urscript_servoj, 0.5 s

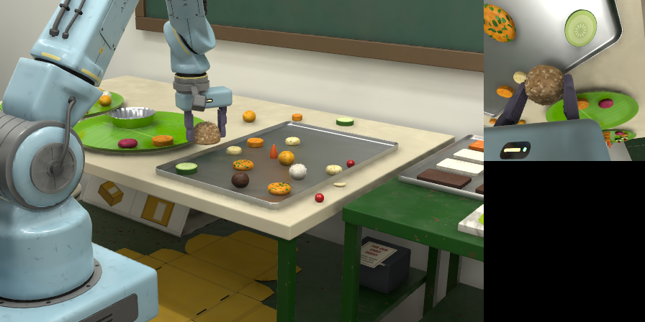R joints 2 33 25 111 -33 47 -41, 511 132 60, 0 0 -100, -90 43 0, 56. Torso joints 403. Camera -417 -755 435, 73 60 -32, 63 -77 0
servoj([0.0385, 0.5728, 0.4374, 1.9419, -0.5794, 0.8192, -0.7164])
rq_move(58)
set_torso([0.403])

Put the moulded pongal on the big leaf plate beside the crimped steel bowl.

servoj([-0.1872, 0.7016, 0.4227, 1.6618, -0.6273, 1.0021, -0.6498])
rq_move(61)
